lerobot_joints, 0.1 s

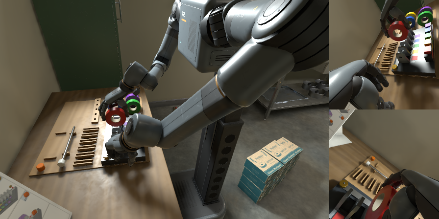R joints 16 18 -62 111 -13 -89 71, 443 17 178, 0 0 -100, 100 -7 0, 84, tips 16 -3 123, 28 98 124, 6 98 125, -13 42 57. L joints 73 97 -126 124 17 0 49, 418 280 182, 0 0 -100, -66 75 0, 32, tips 17 -22 123, 26 -71 125, 6 -72 125, -13 -41 67. Torso joints 875. Base. Camera 394 718 673, -20 -80 -56, -97 23 2
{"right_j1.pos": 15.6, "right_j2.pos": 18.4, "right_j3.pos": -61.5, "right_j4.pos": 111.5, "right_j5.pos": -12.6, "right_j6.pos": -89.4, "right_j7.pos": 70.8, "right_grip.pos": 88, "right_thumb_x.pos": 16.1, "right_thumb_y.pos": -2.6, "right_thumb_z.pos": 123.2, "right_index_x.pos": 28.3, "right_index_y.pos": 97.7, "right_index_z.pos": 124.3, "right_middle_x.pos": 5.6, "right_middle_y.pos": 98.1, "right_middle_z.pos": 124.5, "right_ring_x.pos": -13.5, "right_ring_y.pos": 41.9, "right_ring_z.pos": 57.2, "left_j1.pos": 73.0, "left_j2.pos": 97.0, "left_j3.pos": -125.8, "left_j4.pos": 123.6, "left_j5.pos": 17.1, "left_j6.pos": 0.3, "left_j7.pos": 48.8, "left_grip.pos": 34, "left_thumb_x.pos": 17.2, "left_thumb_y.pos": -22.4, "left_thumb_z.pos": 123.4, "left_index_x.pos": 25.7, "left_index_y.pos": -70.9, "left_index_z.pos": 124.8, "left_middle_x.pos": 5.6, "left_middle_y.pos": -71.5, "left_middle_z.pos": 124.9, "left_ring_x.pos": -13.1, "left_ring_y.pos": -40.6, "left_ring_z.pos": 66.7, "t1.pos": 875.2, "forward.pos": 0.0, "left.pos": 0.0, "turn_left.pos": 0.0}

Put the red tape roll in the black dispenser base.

{"right_j1.pos": 20.1, "right_j2.pos": 11.9, "right_j3.pos": -63.4, "right_j4.pos": 103.4, "right_j5.pos": -12.3, "right_j6.pos": -89.5, "right_j7.pos": 73.1, "right_grip.pos": 72, "right_thumb_x.pos": 17.5, "right_thumb_y.pos": 20.3, "right_thumb_z.pos": 124.0, "right_index_x.pos": 27.3, "right_index_y.pos": 86.7, "right_index_z.pos": 126.4, "right_middle_x.pos": 5.6, "right_middle_y.pos": 87.4, "right_middle_z.pos": 124.5, "right_ring_x.pos": -13.2, "right_ring_y.pos": 41.1, "right_ring_z.pos": 57.7, "left_j1.pos": 73.6, "left_j2.pos": 97.0, "left_j3.pos": -126.4, "left_j4.pos": 123.8, "left_j5.pos": 17.1, "left_j6.pos": 0.2, "left_j7.pos": 48.9, "left_grip.pos": 34, "left_thumb_x.pos": 17.0, "left_thumb_y.pos": -21.8, "left_thumb_z.pos": 123.4, "left_index_x.pos": 25.6, "left_index_y.pos": -71.4, "left_index_z.pos": 124.7, "left_middle_x.pos": 5.6, "left_middle_y.pos": -71.5, "left_middle_z.pos": 124.9, "left_ring_x.pos": -13.2, "left_ring_y.pos": -40.6, "left_ring_z.pos": 66.8, "t1.pos": 874.3, "forward.pos": 0.1, "left.pos": 0.0, "turn_left.pos": 0.0}
